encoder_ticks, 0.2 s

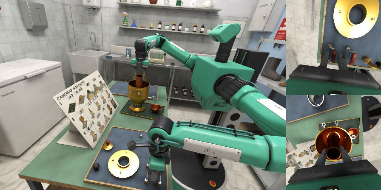R joints 116 17 -100 91 -65 87 -7, 560 0 246, 0 0 -100, -98 21 0, 45. L joints 116 84 -123 107 91 -83 14, 478 530 55, 0 -1 -100, -13 -99 1, 30. Torso joints 536. Base. Camera 557 852 541, -3 -90 -44, -100 0 8
3371,2241,906,3086,1306,3040,1973,45,3372,3006,650,3262,3081,1108,2210,30,536,0,0,2048

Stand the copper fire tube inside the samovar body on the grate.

3370,2239,906,3084,1306,3041,1972,56,3372,3008,650,3264,3076,1110,2212,0,536,0,0,2048
